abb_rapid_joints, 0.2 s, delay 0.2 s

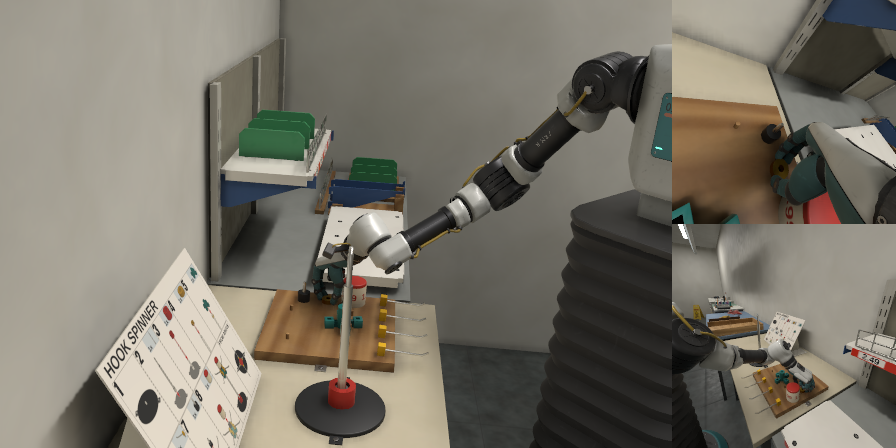R joints -9 40 68 2 -59 92, 276 -639 15, 0 0 -100, 7 -100 0, 22, tips 15 27 124, 24 64 126, 6 66 125, -10 40 64, -21 39 58. Torso joints 449. Base. Camera 1223 509 764, -60 -72 -35, -78 62 6
MoveAbsJ [-9.1,39.8,68.3,2.3,-58.6,91.7], vmax, fine, tool0;
g_MoveTo 22.0;
Set_thumb [15.1,27.5,124.1];
Set_index [23.7,63.6,125.6];
Set_middle [6.4,65.5,125.1];
Set_ring [-9.7,40.2,64.2];
Set_little [-21.0,39.0,57.8];
Set_torso [449.2];
Set_base [0.0,0.0,0.0];

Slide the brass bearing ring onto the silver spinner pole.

MoveAbsJ [-12.5,42.9,81.7,4.4,-67.4,88.2], vmax, fine, tool0;
g_MoveTo 6.3;
Set_thumb [16.2,44.8,119.1];
Set_index [22.8,54.3,122.4];
Set_middle [6.1,56.4,121.6];
Set_ring [-9.7,40.1,60.4];
Set_little [-20.0,39.0,54.9];
Set_base [0.1,0.0,0.0];
